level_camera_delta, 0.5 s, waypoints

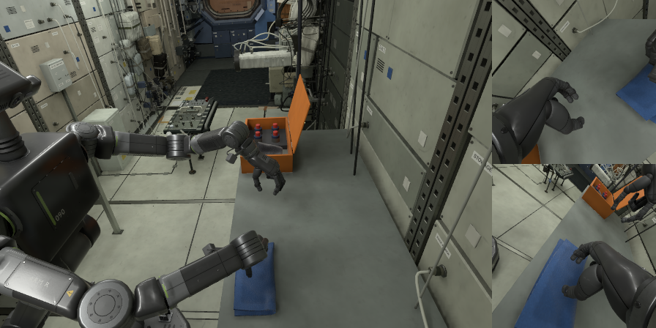R -41 726 566, 0 100 4, 8 -4 100, 58, tips 15 11 124, 24 83 125, 6 84 125, -10 40 66, -21 39 59. L 29 625 788, 0 100 0, -95 0 30, 40, tips 15 -19 124, 24 -74 125, 6 -74 125, -10 -40 66, -21 -39 60. Base. Camera 797, -4 55 84, 100 7 0

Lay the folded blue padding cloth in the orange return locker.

R502548499500499499501t500500500i500500500m500500500r500500500l500500500 L500500500500500500499t500501500i500500500m500500500l500500500
